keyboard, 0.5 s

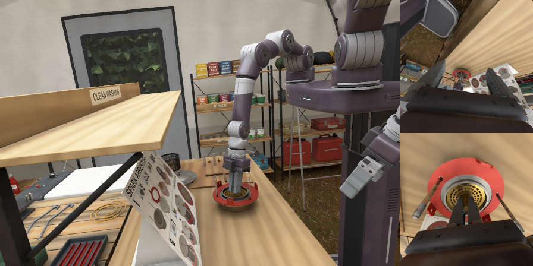R 87 423 810, -16 98 -13, 63 0 -78, 13. L 320 253 464, -26 87 41, -84 1 -54, 94. Base. Camera 1271, -2 23 97, 99 10 0

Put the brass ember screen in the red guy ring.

R> f1 z17
